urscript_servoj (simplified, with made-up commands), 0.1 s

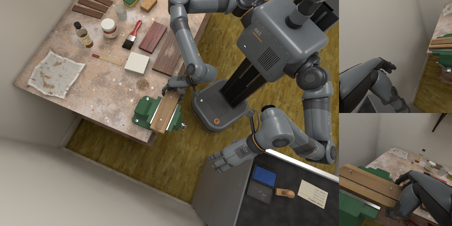R joints 76 51 -66 108 -130 103 -49, 550 -78 1010, 27 18 -95, 53 -85 -1, 42, tips 16 8 124, 27 86 125, 6 45 64, -14 43 56. L joints 37 66 -10 126 61 -97 47, 547 262 1142, 0 0 -100, -100 0 0, 96, tips 17 13 122, 29 -106 123, 6 -107 125, -18 -107 121. Torso joints 659. Camera 774 172 1853, -19 -21 -96, -84 55 4
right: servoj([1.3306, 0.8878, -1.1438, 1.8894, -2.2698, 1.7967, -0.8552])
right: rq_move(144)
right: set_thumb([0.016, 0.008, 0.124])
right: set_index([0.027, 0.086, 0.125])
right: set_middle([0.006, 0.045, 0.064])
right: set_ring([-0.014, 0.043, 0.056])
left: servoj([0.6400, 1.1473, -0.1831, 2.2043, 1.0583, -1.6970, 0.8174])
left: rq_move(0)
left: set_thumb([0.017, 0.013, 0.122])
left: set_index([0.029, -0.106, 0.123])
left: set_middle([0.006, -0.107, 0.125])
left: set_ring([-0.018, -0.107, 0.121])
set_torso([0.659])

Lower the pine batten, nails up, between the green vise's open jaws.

right: servoj([1.3068, 0.8734, -1.1694, 1.8830, -2.3041, 1.7696, -0.8332])
right: rq_move(185)
right: set_thumb([0.024, 0.052, 0.113])
right: set_index([0.023, 0.043, 0.113])
right: set_middle([0.006, 0.045, 0.063])
right: set_ring([-0.013, 0.043, 0.056])
left: servoj([0.6387, 1.1477, -0.1817, 2.2052, 1.0587, -1.6968, 0.8173])
